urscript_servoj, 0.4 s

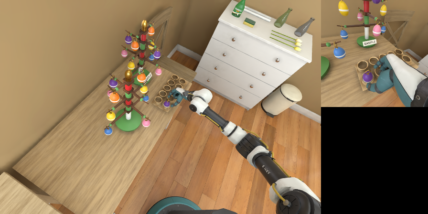R joints 12 49 74 48 -43 44, 517 -575 69, 35 35 -87, 70 -71 -1, 34, tips 15 13 125, 15 80 126, 7 43 74, -10 40 66, -21 39 59. Torso joints 338. Base. Camera 411 20 904, 14 -52 -84, -86 -49 16
servoj([0.2098, 0.8547, 1.2992, 0.8345, -0.7582, 0.7666])
rq_move(165)
set_thumb([0.015, 0.013, 0.125])
set_index([0.015, 0.080, 0.126])
set_middle([0.007, 0.043, 0.074])
set_ring([-0.010, 0.040, 0.066])
set_little([-0.021, 0.039, 0.059])
set_torso([0.338])
set_base([0.000, 0.000, 0.0000])

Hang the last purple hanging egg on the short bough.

servoj([0.2639, 0.7691, 1.2263, 0.7761, -0.7392, 0.7182])
set_thumb([0.015, 0.012, 0.125])
set_index([0.015, 0.081, 0.126])
set_middle([0.007, 0.044, 0.074])
set_base([0.000, 0.000, 0.0001])
